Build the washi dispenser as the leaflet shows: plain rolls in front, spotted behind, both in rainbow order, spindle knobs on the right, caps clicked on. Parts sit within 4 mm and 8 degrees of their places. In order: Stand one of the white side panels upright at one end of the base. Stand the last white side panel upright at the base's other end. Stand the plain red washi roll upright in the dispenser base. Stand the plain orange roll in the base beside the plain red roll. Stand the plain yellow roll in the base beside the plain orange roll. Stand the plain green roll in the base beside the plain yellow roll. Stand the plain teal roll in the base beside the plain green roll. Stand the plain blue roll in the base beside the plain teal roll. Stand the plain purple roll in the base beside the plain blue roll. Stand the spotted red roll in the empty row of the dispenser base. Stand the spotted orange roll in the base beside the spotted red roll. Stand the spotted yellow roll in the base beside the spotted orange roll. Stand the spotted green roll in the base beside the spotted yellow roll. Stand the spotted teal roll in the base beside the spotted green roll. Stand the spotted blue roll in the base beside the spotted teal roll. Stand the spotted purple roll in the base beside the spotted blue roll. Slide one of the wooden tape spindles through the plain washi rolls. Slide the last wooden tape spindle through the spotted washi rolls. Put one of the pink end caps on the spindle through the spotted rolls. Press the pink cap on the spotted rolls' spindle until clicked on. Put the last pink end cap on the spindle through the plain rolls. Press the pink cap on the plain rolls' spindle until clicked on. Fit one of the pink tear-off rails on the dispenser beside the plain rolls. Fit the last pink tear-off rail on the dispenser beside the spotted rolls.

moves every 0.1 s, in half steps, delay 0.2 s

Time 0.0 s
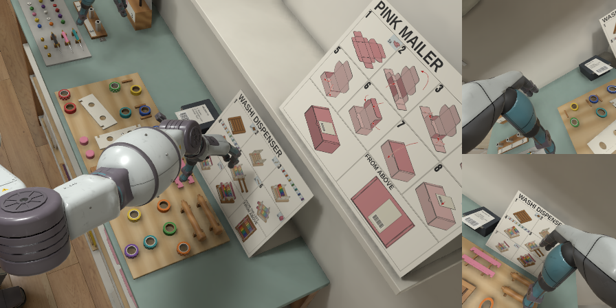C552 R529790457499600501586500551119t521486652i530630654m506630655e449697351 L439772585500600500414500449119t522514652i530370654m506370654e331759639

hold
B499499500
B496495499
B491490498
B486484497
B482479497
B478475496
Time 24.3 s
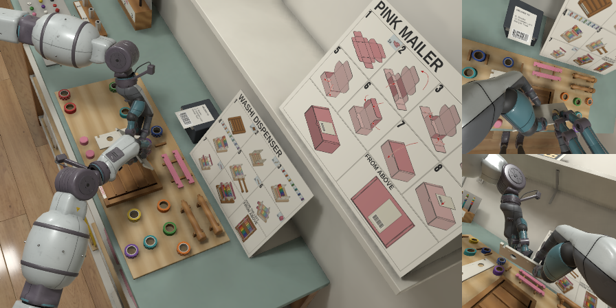C552 R478805477534580550559441555005t521543654i530567655m506569655e422819328 L477808491495546411458419460019t521470653i523416654m509444579e353759547

Rt502519494i499486495m500497497
Rt503525491i499482493m500494496
Rt502523492
hold
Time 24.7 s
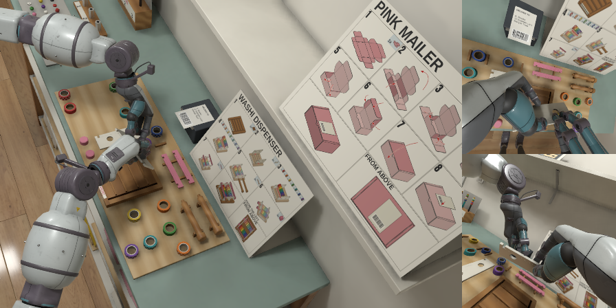C552 R478805477534580550559441555001t521545653i530567655m506567654e422819328 L477808491495546411458418460019t521470653i523416654m509444579e353759547

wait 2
Lt501496499i500503499m500501503
Lt500503500i499496500m500500507
Lt500507500i498491500m500503510
Lt500508501i499491501m500501510
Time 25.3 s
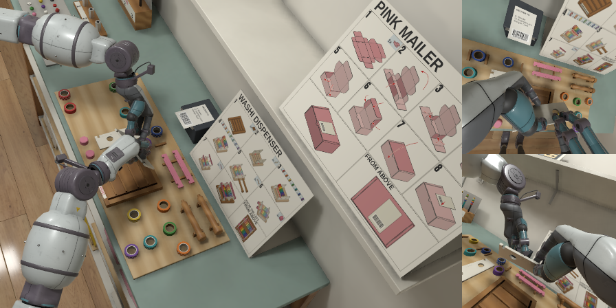C552 R478805477534580550559441555000t521546653i529566655m506566653e422819328 L477808491495546411458418460019t521470653i523416654m509445580e353759547

Lm499500507
Li500498500m499499504
hold
hold
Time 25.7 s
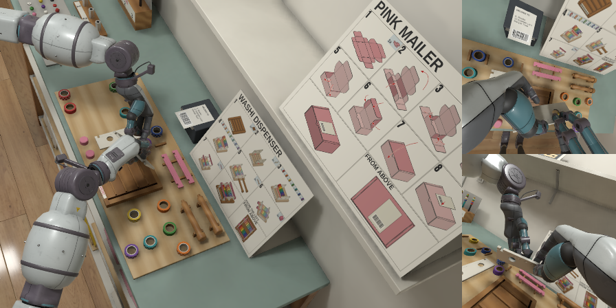C552 R478805477534580550559441555000t521546653i529566655m505567653e422819328 L477808491495546411458418460030t521477653i522407655m509446592e353759547

hold
L501500502
L501498506
L500494512
L499488523503502501500
L498484533508506498500
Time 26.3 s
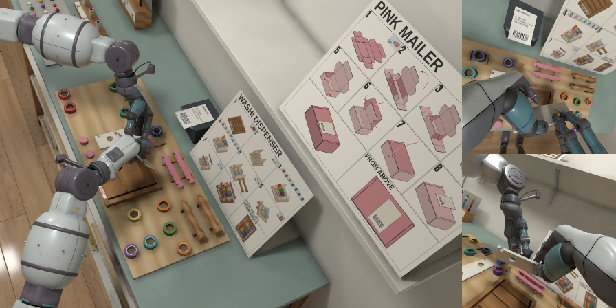C552 R478805477534580550559441555000t521546653i529566655m505567653e422819328 L477808491495546411458418460031t521478653i522407655m508446593e353759547

R501500502498494501500 L492484539521510493500
R502502503496484505500 L480490538533516489500
R502504508493470508500 L464492543543522483500
R501508511488458511500 L449500549547524478500e443464534
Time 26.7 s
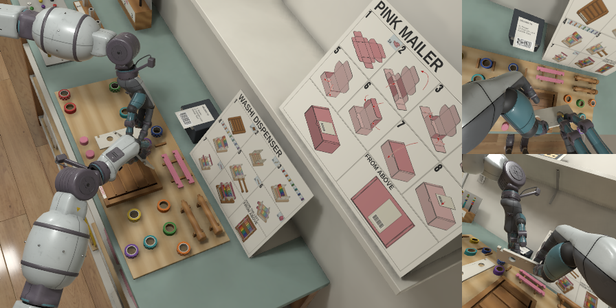C552 R478806477533580550558441556000t521546653i529566655m505567653e423818328 L476806497493552415455422457031t521478653i522407655m508446593e352756548

R500510516486452512500 L440504556545522475500e424468535
R499512519484450513500 L437504560541522475500e413476532
R496514523484450513500 L438504557537522472500e406484529
R497518524483452511500 L440508554534522470500e402490525
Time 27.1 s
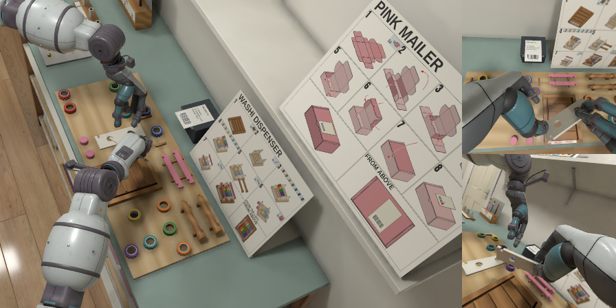C552 R477807480515585550544449574000t521546653i529566655m505567653e439802322 L467806508491577437437446443031t521478653i522407655m508446593e341749554

R497522527483452511500e551440547 L444510547531522469500
R495520532483450510500e533472571 L453504540529522466500
R488526536482444508500e524486592 L463506528525520468500
R490522535480444504500 L477504517518516474500
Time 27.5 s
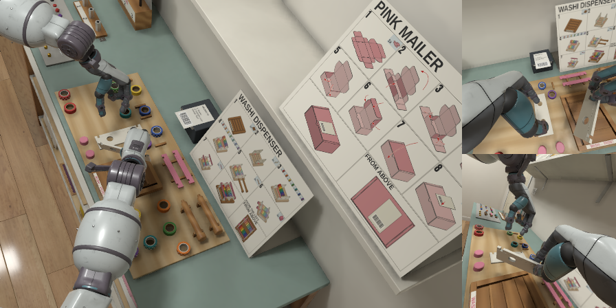C552 R476811484493591541519461590000t521546653i529566655m505567653e455782326 L455808521501592460420477445031t521478653i522407655m508446593e321746559

R491518533479444503500 L490500508509510484500
R491518530479444500500 L497502502
R494516526481446499500
R495518519483454498500t504522492i499482493m501494498
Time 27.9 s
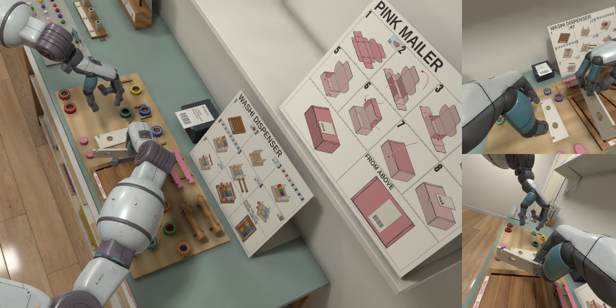C552 R473817490478595522483474595000t521546653i529566655m505567653e459779346 L450809525514595473412500453031t521478653i522407655m508446593e308746560

R497520511487468498500
R497518504492482498500
R500514500
R500508500497498499500
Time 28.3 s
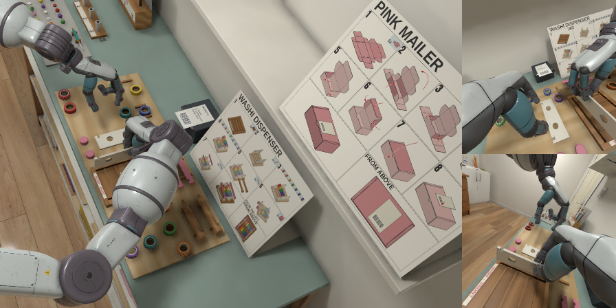C552 R471820494474597504453484587000t520546653i528566655m506567654e460775366 L450809525515595472412500453031t521478653i522407655m508446593e308746560

hold
hold
R500500500
hold
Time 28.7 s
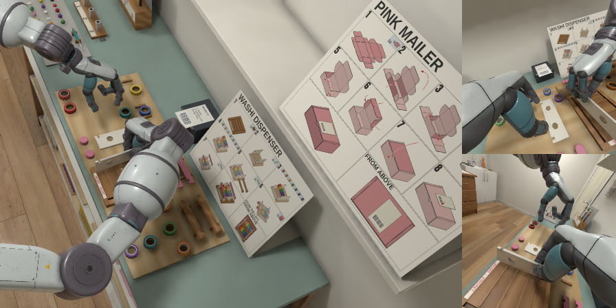C552 R471822494475597501450486585000t520546653i527566655m506567654e460775369 L450809525515595472412500453031t521478653i522407655m508446593e307746560

hold
R501506502504504503500
R503512505506508506500
R502518508507512508500
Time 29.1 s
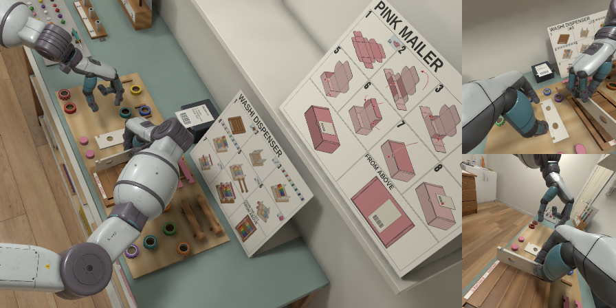C552 R471822494475597501450486586000t520546653i527566655m506567654e460775369 L450809525515595472412500453031t521478653i522407655m508446593e307746561

R503512510507510508500
R500512504503506505500 L500500500
R499510503
R500508500
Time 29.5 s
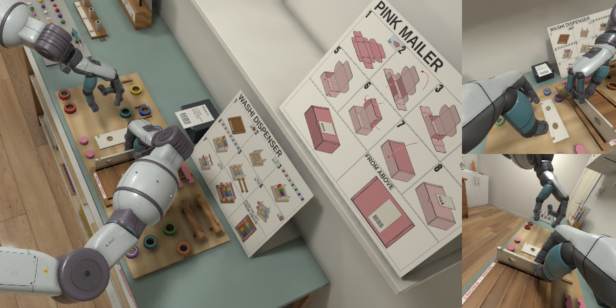C552 R472825495470595507457480588000t520546653i527566655m506567654e458779367 L450809525515595472412500453031t521478653i522407655m508446593e307746561

R500508500
R502504499
R503502496
R503502496e503496494
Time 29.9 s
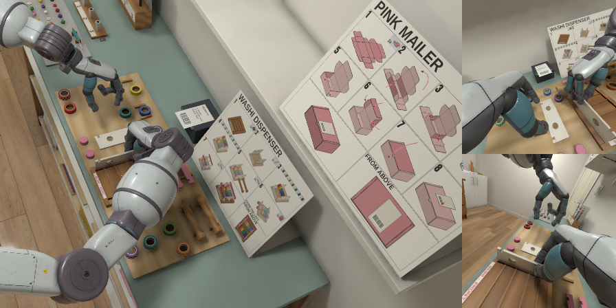C552 R472827496470595507458480588000t520546653i527566655m506567654e458780368 L450809525515595472412500453031t521478653i522407655m508446593e308746560

R503502496e504494495
R503504501496500497500
R502504508493500495500
R501504511490500494500
